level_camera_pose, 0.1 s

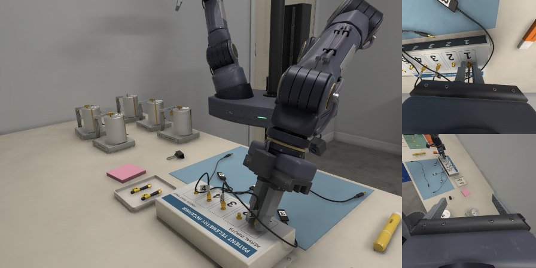R -126 -125 1021, -11 59 -80, -90 -40 -17, 110. L 83 289 411, -35 92 -18, 46 0 -89, 15. Camera 346, -1 32 95, 100 4 0
R468469505489559420410460483110 L521572353465592482546500411015

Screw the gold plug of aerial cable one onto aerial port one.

L521572353477592468581500441015
